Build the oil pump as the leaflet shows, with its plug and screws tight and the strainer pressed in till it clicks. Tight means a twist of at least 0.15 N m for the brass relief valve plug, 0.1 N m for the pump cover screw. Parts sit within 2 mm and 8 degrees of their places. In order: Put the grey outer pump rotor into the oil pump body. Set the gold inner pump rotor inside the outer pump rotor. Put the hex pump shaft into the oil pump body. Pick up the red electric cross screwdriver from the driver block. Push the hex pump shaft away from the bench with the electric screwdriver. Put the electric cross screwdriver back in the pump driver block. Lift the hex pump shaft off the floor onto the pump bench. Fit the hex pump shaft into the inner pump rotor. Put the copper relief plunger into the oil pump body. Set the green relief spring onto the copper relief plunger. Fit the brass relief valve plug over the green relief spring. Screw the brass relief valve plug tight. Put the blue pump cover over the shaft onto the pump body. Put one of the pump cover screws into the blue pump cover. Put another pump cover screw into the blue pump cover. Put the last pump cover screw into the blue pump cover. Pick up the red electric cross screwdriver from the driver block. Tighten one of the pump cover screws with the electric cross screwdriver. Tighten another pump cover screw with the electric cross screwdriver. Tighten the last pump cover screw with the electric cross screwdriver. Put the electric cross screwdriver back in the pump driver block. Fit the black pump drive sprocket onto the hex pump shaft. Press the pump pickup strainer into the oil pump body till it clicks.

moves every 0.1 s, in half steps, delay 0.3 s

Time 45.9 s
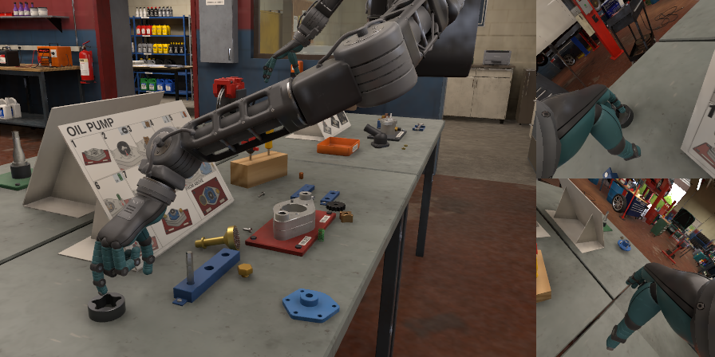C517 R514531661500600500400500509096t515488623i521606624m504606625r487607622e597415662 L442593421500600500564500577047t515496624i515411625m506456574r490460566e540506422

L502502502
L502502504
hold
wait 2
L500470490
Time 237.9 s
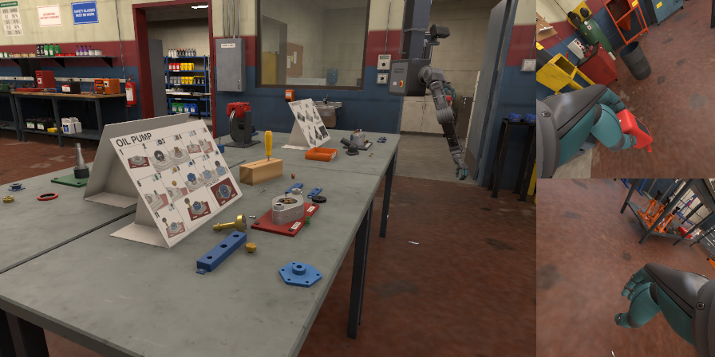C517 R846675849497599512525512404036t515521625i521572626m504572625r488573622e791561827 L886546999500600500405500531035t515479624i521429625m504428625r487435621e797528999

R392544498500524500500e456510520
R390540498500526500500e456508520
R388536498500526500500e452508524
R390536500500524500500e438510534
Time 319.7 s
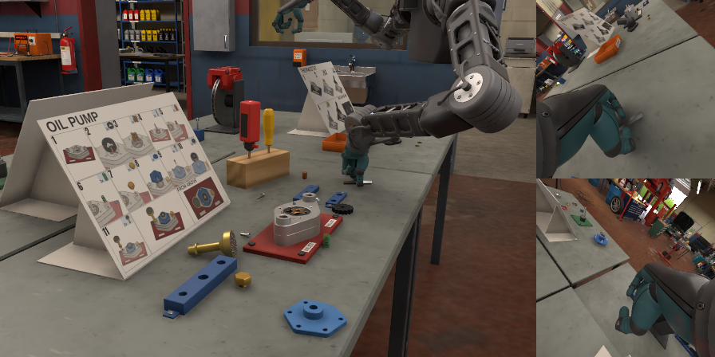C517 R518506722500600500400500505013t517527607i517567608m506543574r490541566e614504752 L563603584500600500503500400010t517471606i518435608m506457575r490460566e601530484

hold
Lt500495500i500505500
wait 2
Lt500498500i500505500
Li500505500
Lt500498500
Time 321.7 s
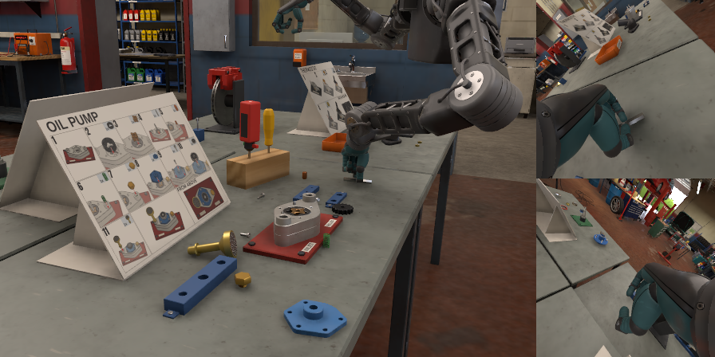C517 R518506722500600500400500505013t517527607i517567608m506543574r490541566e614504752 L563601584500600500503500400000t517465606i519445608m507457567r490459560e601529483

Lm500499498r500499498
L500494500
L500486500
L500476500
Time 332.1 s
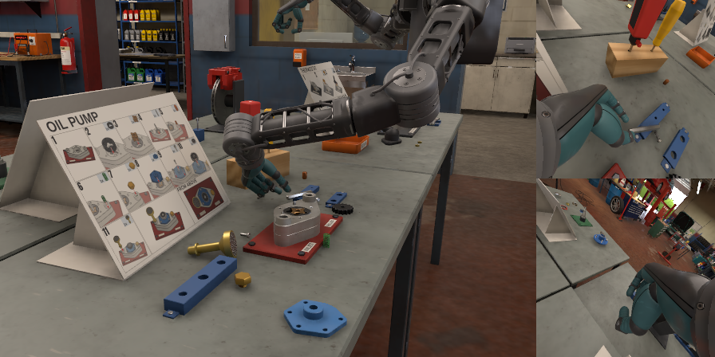C517 R518506722500600500400500505013t517527607i517567608m506543574r490541566e614504752 L510592541573565520555461426005t516468623i516440624m507456573r490460566e570529495

Lt500508501i499493501
hold
hold
hold
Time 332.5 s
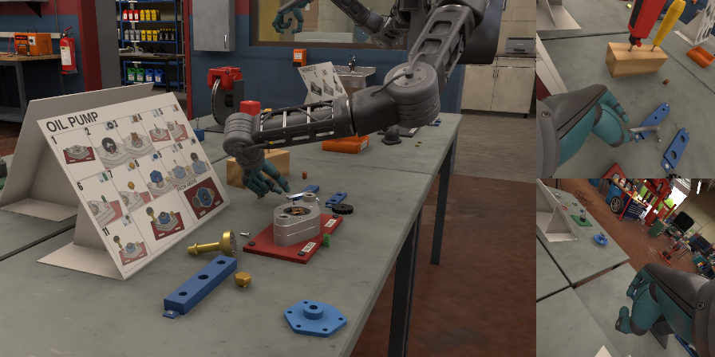C517 R518506722500600500400500505013t517527607i517567608m506543574r490541566e614504752 L510593541573565520555461426008t515470624i516436625m507456575r490460566e570529495

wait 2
L508506502t500497500i500502500m500500499
L514510504498500500500t501492499i501507499m500500498r500500498
L518514504t500497500i500502500m500500499r501500500
L516514504t499502500i499499500m500500501r500500501
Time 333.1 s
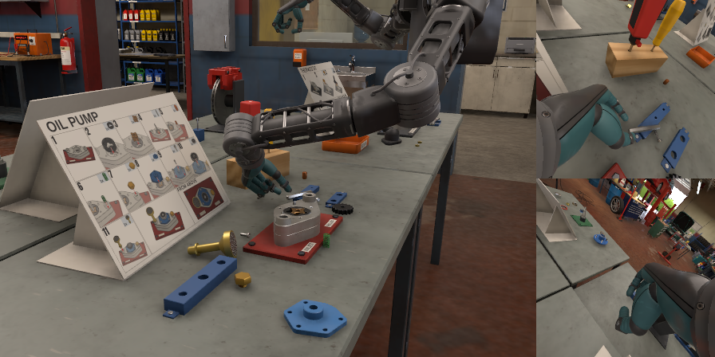C517 R518506722500600500400500505013t517527607i517567608m506543574r490541566e614504752 L510593541573565520555461426014t515474624i515433625m507456575r490460566e570529495

L516514504t499504501r500500501
L514512504
hold
hold
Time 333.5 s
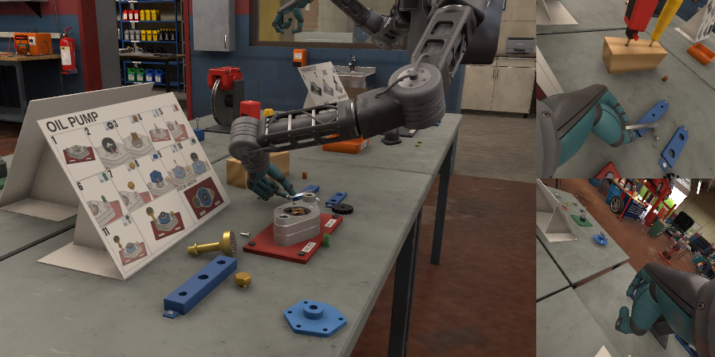C517 R518506722500600500400500505013t517527607i517567608m506543574r490541566e614504752 L513595542573565519555461426010t515471624i515435625m507456574r490460566e573530494

L500500500
hold
hold
hold
L498500502t500501500i500498500
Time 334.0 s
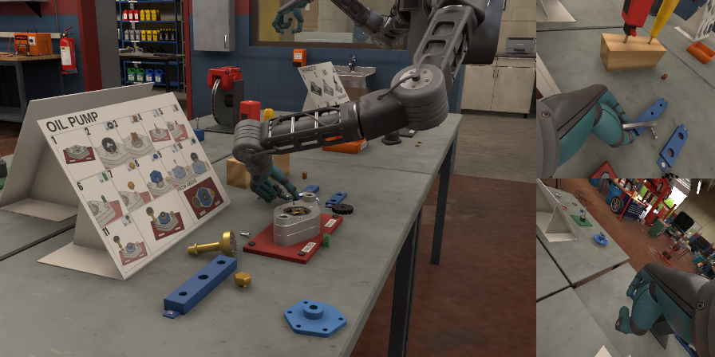C517 R518506722500600500400500505013t517527607i517567608m506543574r490541566e614504752 L514597542573565519555461426012t515473625i515434625m507456575r490460566e574530493

L496500502t500493500i500504501
hold
Li500505500
Lt500494500i501508500
Lt500495500i501507500
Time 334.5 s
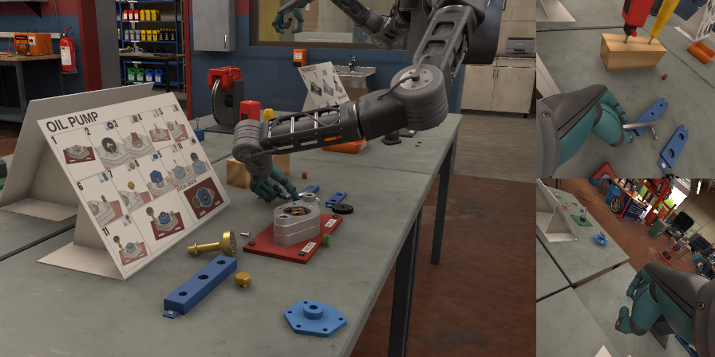C517 R518506722500600500400500505013t517527607i517567608m506543574r490541566e614504752 L514597542573565519555461426009t515470625i515435626m507456575r490460566e574530493

Lt500495500i501507500
Lt500497499i501506498
Lt501490496i502512496m500500498r500500498
Lt502483493i503517493m500500497r500500497
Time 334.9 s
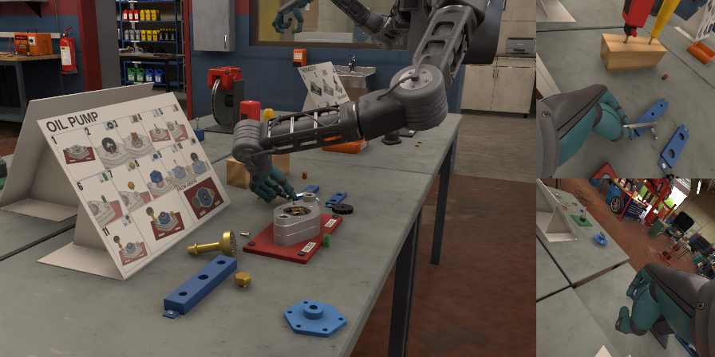C517 R518506722500600500400500505013t517527607i517567608m506543574r490541566e614504752 L514597542573565519555461426000t515464625i516442627m507456575r490460566e574530494

Lt502480493i503518493m500500497r500500497
Lt502481493m500500497r500500497
Lm500500497r500500497
Lm500500497r500500497
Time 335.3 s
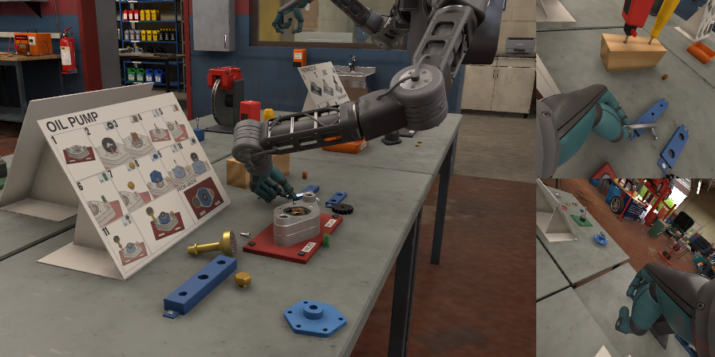C517 R518506722500600500400500505013t517527607i517567608m506543574r490541566e614504752 L514597542573565519555461426000t515463624i516444626m507456572r490460564e574530494

Lm500500497r500500497
hold
Lt503482493m500500497r500499497
L500498500
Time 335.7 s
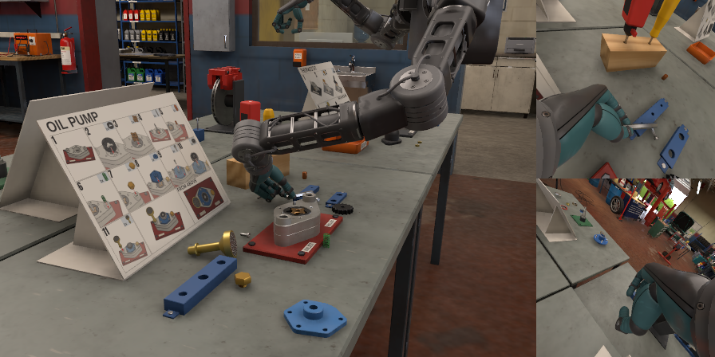C517 R518506722500600500400500505013t517527607i517567608m506543574r490541566e614504752 L514597542573565519555461426000t515463624i516444626m507456569r490460560e574530494

L500496500m500500497
L500492500m500500497r500499499
L500488500
L500484500
L500484500m500499499r500499499
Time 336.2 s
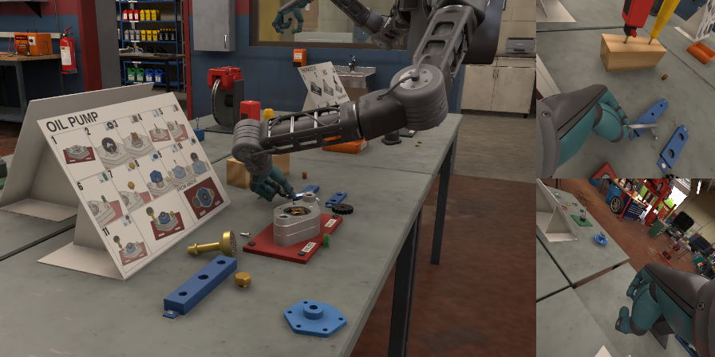C517 R518506722500600500400500505013t517527607i517567608m506543574r490541566e614504752 L514596542573565519555461426000t515463624i516444626m507456565r490459557e574530493

L500488500
hold
L500498500
hold
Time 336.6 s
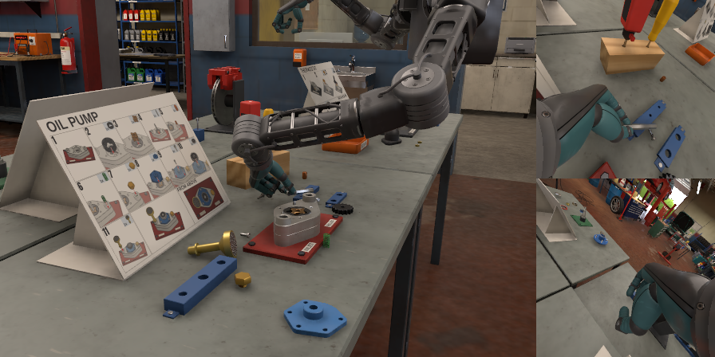C517 R518506722500600500400500505013t517527607i517567608m506543574r490541566e614504752 L514594542573565519555461426000t515463624i516444626m507456563r490458556e574529492

hold
L500486500
L500470498500500502500
L500454490494500512500
L504444480490498526500
L506436472484498538500e550434434
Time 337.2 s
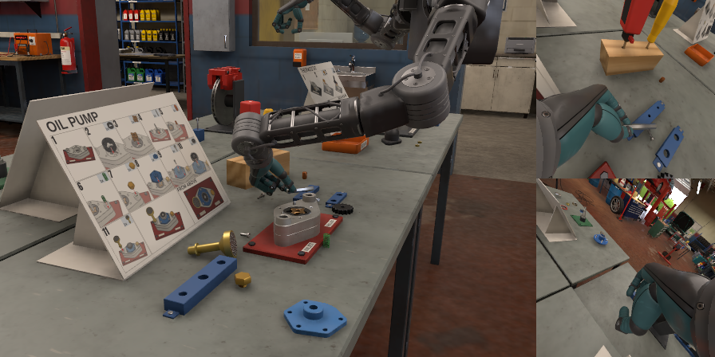C517 R518506722500600500400500505013t517527607i517567608m506543574r490541566e614504752 L514592542573565519555461426000t515463624i516444626m507455563r490457555e574529492

L510436466480496542500
L508438464478496544500
L510442462476496546500
L510450458474498546500
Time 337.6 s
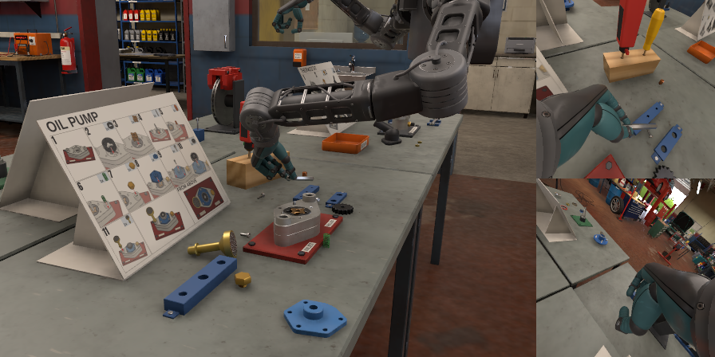C517 R518506722500600500400500505013t517527607i517567608m506543574r490541566e614504752 L514582539562577515561465429000t515463624i516444626m507455563r490457555e581521483

L510458454474498544500
L508468450474496542500
L510474446472496542500
L510482442472498542500
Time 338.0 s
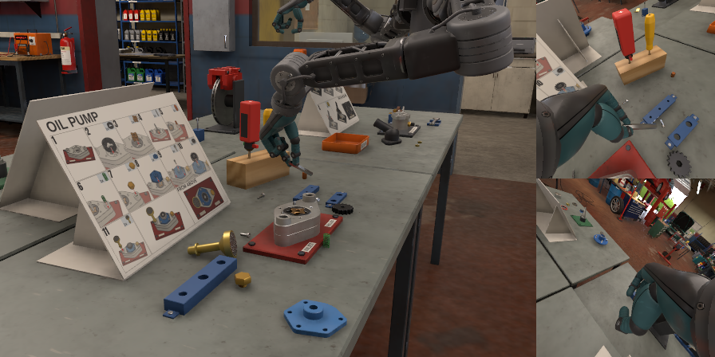C517 R518506722500600500400500505013t517527607i517567608m506543574r490541566e614504752 L515571531534594501573475436000t515463624i516444626m507455563r490457555e592500471

L512488440472498540500e528400508
L510492440472498538500e530440508
L510492444470496536500
L508492442468496536500
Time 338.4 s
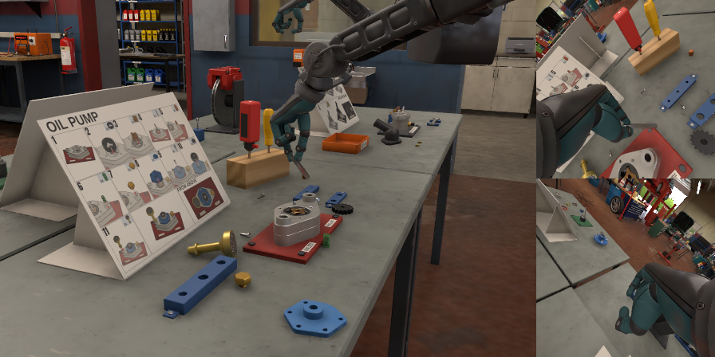C517 R518506722500600500400500505013t517527607i517567608m506543574r490541566e614504752 L516566519505598483580486442000t515463624i516444626m507455563r490457555e598472469

L508492438466496538500
L506496442468498536500
L506500450472498530500
L502508468480498520500
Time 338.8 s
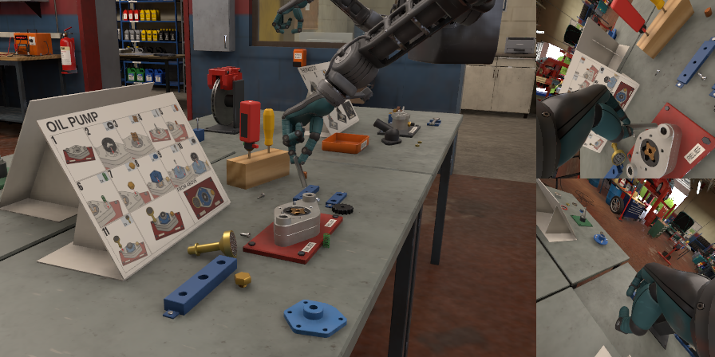C517 R518506722500600500400500505013t517527607i517567608m506543574r490541566e614504752 L517564506482591463584495446000t515463624i516444626m507455563r490457555e605463470

L500516484488498510500
L500520494496500504500
L500518498
L500512498t504483494
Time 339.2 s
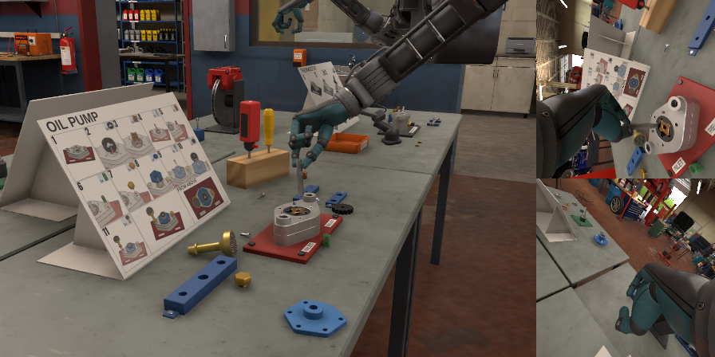C517 R518506722500600500400500505013t517527607i517567608m506543574r490541566e614504752 L518564496465577447585502448000t515463624i516444626m507455563r490457555e610465470

hold
hold
L500502500498500500500
L500504500498500504500
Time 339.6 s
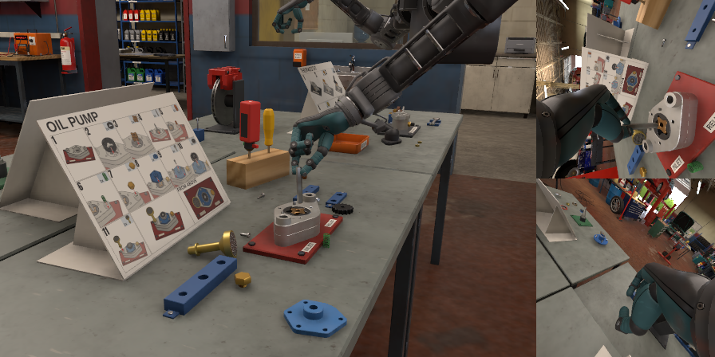C517 R518506722500600500400500505013t517527607i517567608m506543574r490541566e614504752 L517567495464576445585503448000t515463624i516444626m507455563r490457555e609468469

L500508500496500506500
L502508500496500508500
L502510500496498506500
L502508500496498506500
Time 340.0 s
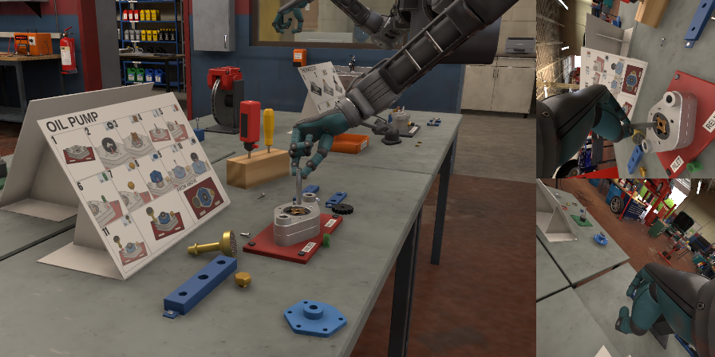C517 R518506722500600500400500505013t517527607i517567608m506543574r490541566e614504752 L517568495463575445585503448000t516463624i516444626m507455563r490457555e608469469

L500506500
hold
L500502500500500502500
hold
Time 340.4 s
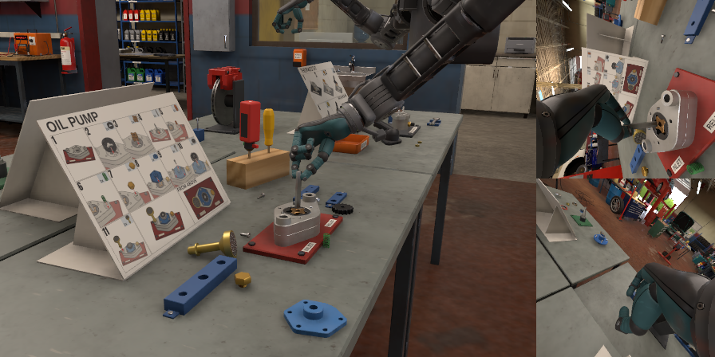C517 R518506722500600500400500505013t517527607i517567608m506543574r490541566e614504752 L518569495460571442585506448000t516463624i516444626m507455563r490457555e607471468

hold
hold
L500500500498500498500
L498504502496500496500t502482493
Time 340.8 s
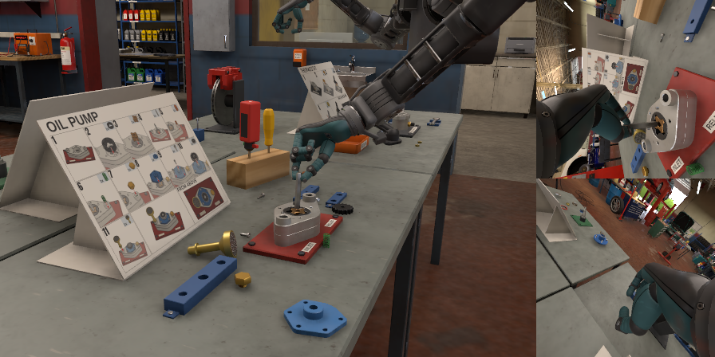C517 R518506722500600500400500505013t517527607i517567608m506543574r490541566e614504752 L518570495459571442585507448000t516463624i516444626m507455563r490457555e607472468

L498508504496502496500
L500512502
L500512500
L500512498
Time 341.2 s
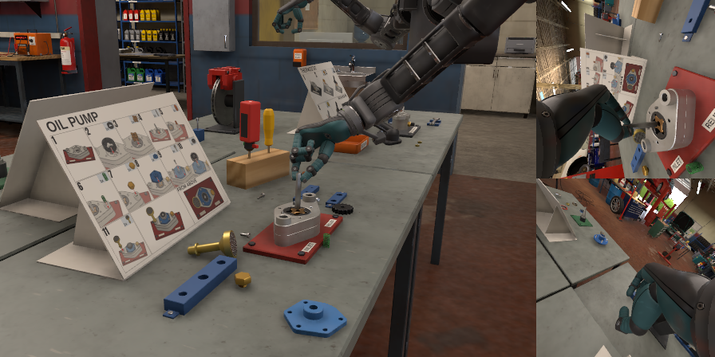C517 R518506722500600500400500505013t517527607i517567608m506543574r490541566e614504752 L517570495460570441585504448000t516463624i516444626m507455563r490457555e607472468

L500510500
L500512500
L500512500
L500512500
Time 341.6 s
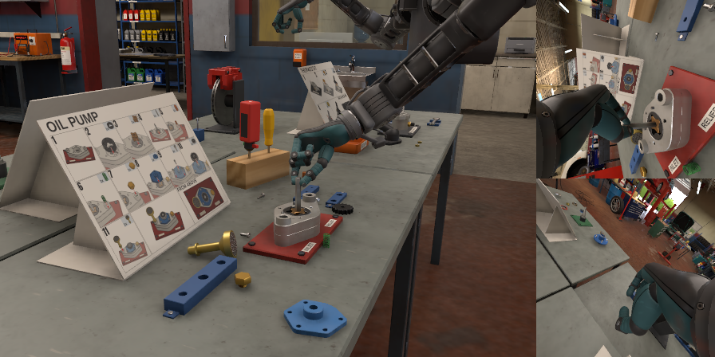C517 R518506722500600500400500505013t517527607i517567608m506543574r490541566e614504752 L517573495460570441585504447000t516463624i516444626m507455563r490457555e606474468

L500510500
L500512500
L500512500
L500512500
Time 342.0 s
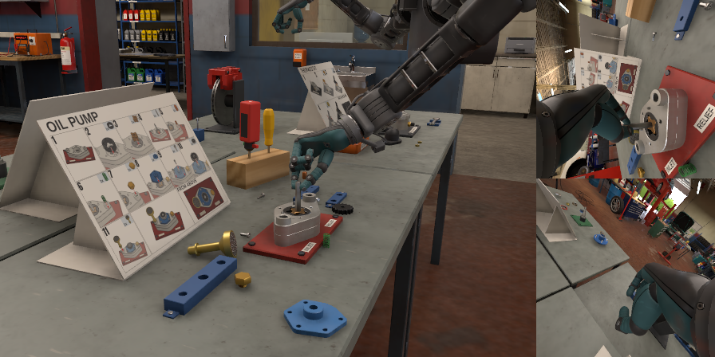C517 R518506722500600500400500505013t517527607i517567608m506543574r490541566e614504752 L517575495460570441585504447000t516463624i516444626m507455563r490457555e605476468

L500510500
L500510500
L500512500
L500512500
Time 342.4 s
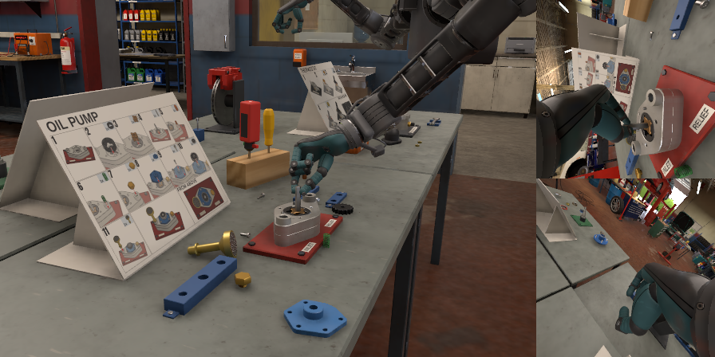C517 R518506722500600500400500505013t517527607i517567608m506543574r490541566e614504752 L517578495460570441585504447000t515463624i516444626m507455563r490457555e604477468

L500512500t502483494i504519492
L500510500
L500508500
L502506500
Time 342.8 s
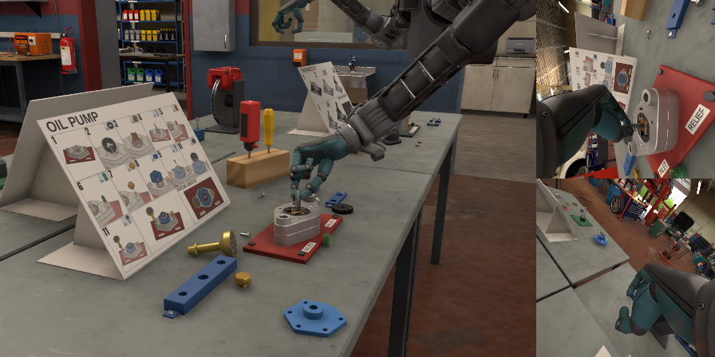C517 R518506722500600500400500505013t517527607i517567608m506543574r490541566e614504752 L517580495460570441585504447000t516463624i516444626m507455563r490457555e603479468

Lt501490496i495506497
Lt501496499i494501500m500500501r500500501
L498498498t501502501i494497502m499501512r500503511
Lt503496499i499502499m499501510r500503509
